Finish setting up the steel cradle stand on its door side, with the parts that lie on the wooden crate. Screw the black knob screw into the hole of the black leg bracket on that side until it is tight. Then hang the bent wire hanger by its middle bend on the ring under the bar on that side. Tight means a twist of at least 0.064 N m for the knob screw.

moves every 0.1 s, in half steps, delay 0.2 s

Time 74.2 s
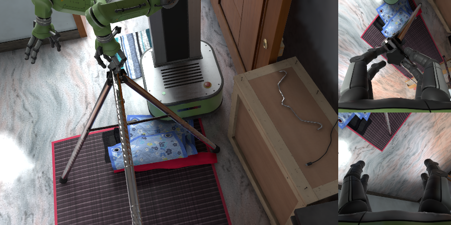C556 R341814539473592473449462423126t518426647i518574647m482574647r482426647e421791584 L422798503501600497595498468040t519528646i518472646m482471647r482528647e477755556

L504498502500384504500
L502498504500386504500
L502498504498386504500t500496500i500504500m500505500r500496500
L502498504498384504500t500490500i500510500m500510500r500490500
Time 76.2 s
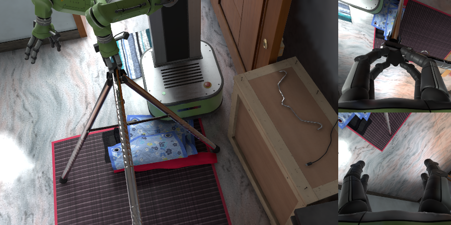C556 R341814539473592473449462423126t518426647i518574647m482574647r482426647e421791584 L423798503501600497523497403022t519520645i518482645m482482645r482521646e478752556

L500498504500614496500
L500496504500614498500
L500496504500616498500
L500498504500616496500i500510496m500509497
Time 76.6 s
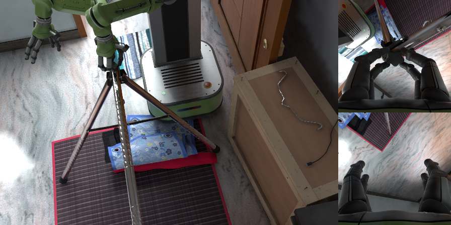C556 R341814539473592473449462422126t518426647i518574647m482574647r482426647e421791584 L423798503501600497451498413022t519519645i518481645m482482645r482520646e478750556

L500498504500616496500
L500498506500616498500
L500496506502614498500
L500496504502614496500
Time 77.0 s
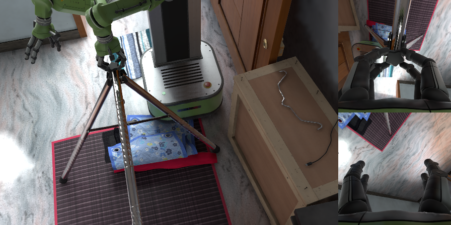C556 R341814539473592473449462423126t518426647i518574647m482574647r482426647e421791584 L423798503501600497402500480022t519519645i518481645m482481645r482520646e478746557

L500498504500616496500
L500496504500616498500
L500498504500608498500
L500498504500588498500
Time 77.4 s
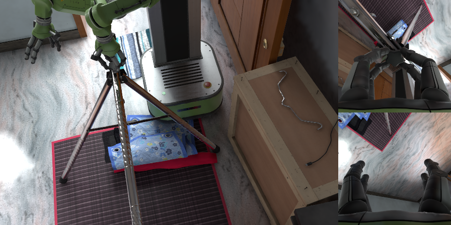C556 R341814539473592473449462423126t518426647i518574647m482574647r482426647e421791584 L423798503501600497420503560021t519519645i518481645m482481645r482520646e479741557

L500496504500572498500
L500496502502564498500
L502498502500544500500
L502498504500518500500
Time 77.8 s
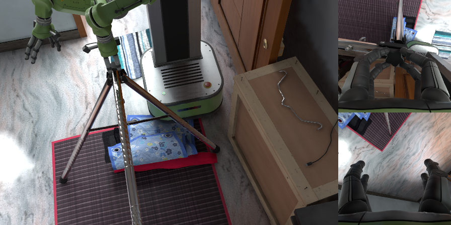C556 R341814539473592473449462422126t518426647i518574647m482574647r482426647e421791584 L422798503501600497481503598021t519519645i518481645m482481645r482520646e479736557

L502498504500504500500
hold
Lt499496499i500509497r500490497
Lt500498500i500504499m500504499r500496499
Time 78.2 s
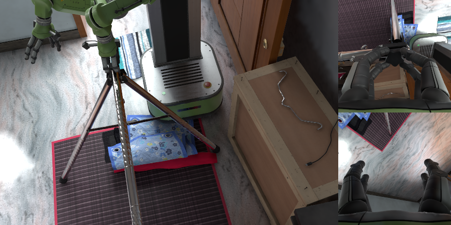C556 R341814539473592473449462423126t518426647i518574647m482574647r482426647e421791584 L422798503501600497496503600021t519519645i518481645m482481645r482520646e479736557

Lt501500500i500499500m500499500r500501500
Lt500501500
Lt500502500i500498500m500498500r500501500
Lt500502500i500498500m500498500r500502500
Lt500504500i500496500m500496500r500504500
L502498502t500505500i500494500m500493500r500506500
Lt499505501i500495501m500493501
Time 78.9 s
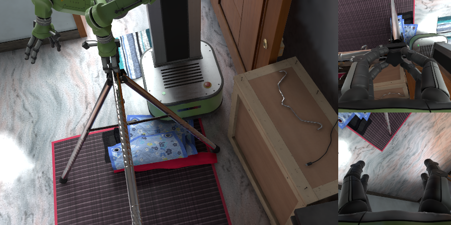C556 R341814539473592473449462423126t518426647i518574647m482574647r482426647e421791584 L422798503501600497495503600027t519522646i518479645m482478646r482523646e479736557

Lt499504501i500496501m500496501
L504498504500498500500
L502498504500466502500
L502498502500420504500
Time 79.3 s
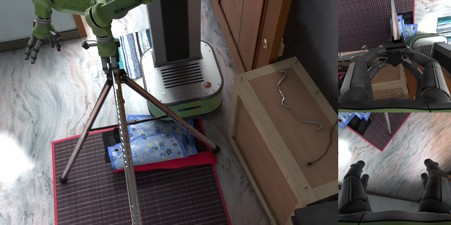C556 R341814539473592473449462423126t518426647i518574647m482574647r482426647e421791584 L422798503501600497495503600039t518528647i518473646m482471647r482528646e479736557

L504500502500394504500
L504498502498386504500
L502498504498384502500
L502498504500384504500
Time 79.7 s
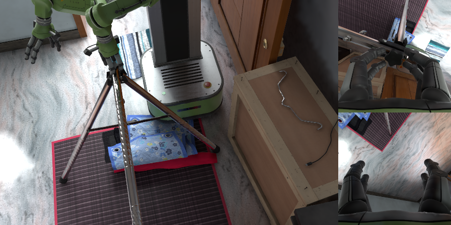C556 R341814539473592473449462422126t518426647i518574647m482574647r482426647e421791584 L422798503500600497441503580040t518528647i518472646m482471647r482528646e479740557

L502500504500386504500
L504500502500386504500
L502498502500384504500
L502498502500384502500
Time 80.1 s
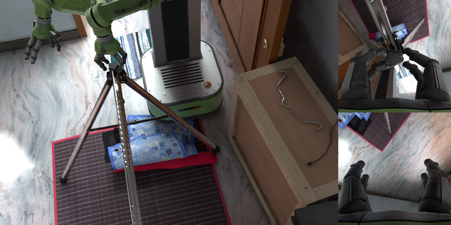C556 R341814539473592473449462423126t518426647i518574647m482574647r482426647e421791584 L422798503500600497400500498040t518528647i518472646m482471647r482528646e479747557

L502498502500386502500
L502498504498386504500
L502498504498386504500
L502498504500384504500
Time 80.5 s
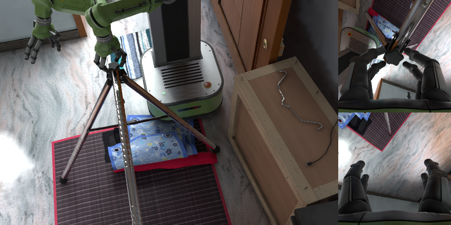C556 R341814539473592473449462423126t518426647i518574647m482574647r482426647e421791584 L422798503500600497436498423040t518528647i518472646m482471647r482528646e478751556

L502498502500384504500
L504498502500386504500
L504498502500386504500
L504498502500386502500
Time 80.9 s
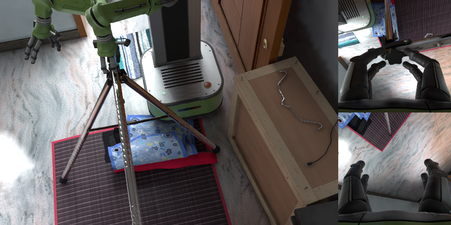C556 R341814539473592473449462423126t518426647i518574647m482574647r482426647e421791584 L422798503500600497516497401040t518528647i518472646m482471647r482528646e478754556

L502498504500384502500
L502498504500384504500
L502498502498386504500
L504498502498386504500
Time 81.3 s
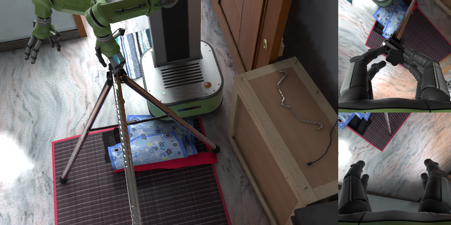C556 R341814539473592473449462423126t518426647i518574647m482574647r482426647e421791584 L422798503501600497585498447040t518528647i518472646m482471647r482528646e477754556

L502498504500386504500
L502498504500384504500
L502496502500384504500
L504498502500386504500t500499500m500501500
